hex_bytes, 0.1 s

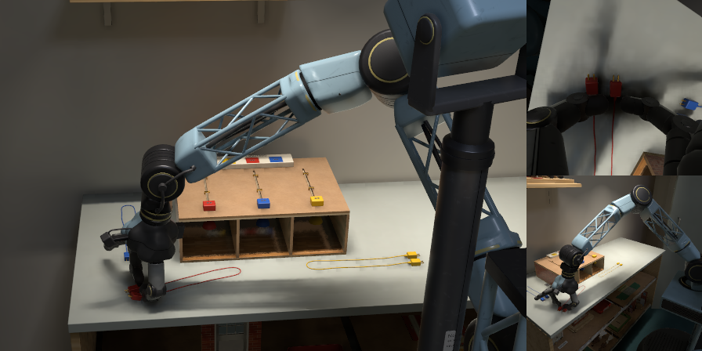R -220 978 1411, -19 98 9, -44 -17 88, 13, tips 0 -19 158, 30 125 157, 0 17 160, -30 125 157. Base. Camera 985, 1 45 89, 100 -2 0

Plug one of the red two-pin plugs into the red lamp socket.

800800800800800800E9C800800800800800800800800800800800800800800800
